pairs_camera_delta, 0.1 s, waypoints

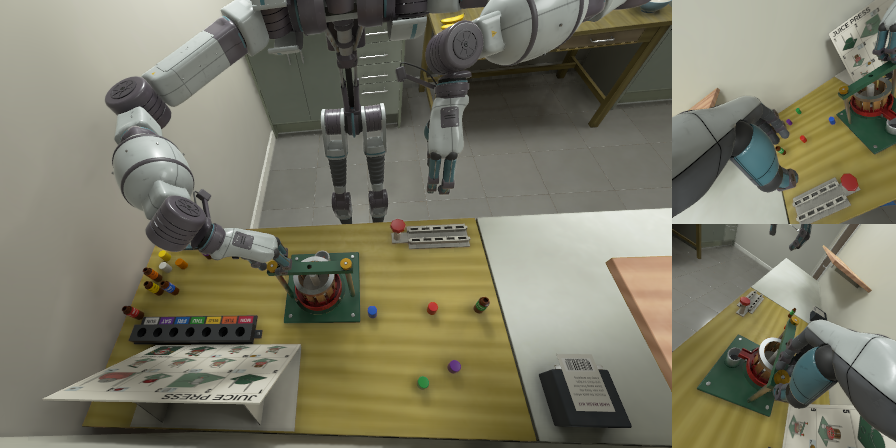R -162 104 762, 13 55 83, 99 1 -16, 23, tips 21 34 153, 34 78 155, 9 78 155. L 230 -118 710, 13 56 82, 3 -83 56, 59, tips 21 -18 153, 34 -98 155, 9 -98 155. Base. Camera 899, -13 -55 -82

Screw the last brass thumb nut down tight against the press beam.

R: position x=-1 y=-1 z=+1 rotation rx=+3.1 ry=+12.9 rz=+20.0 grip=-16 thumb thumb_x=+1 thumb_y=+14 thumb_z=-3 index index_x=-1 index_y=-7 index_z=-2 middle middle_x=-1 middle_y=-7 middle_z=-3 | L: position x=+0 y=+0 z=+0 rotation rx=+0.0 ry=+0.2 rz=+0.3 grip=+1 thumb thumb_x=+0 thumb_y=+0 thumb_z=+0 index index_x=+0 index_y=+0 index_z=+0 middle middle_x=+0 middle_y=+1 middle_z=+0 | base forward=+0 left=+0 turn_left=+0.0
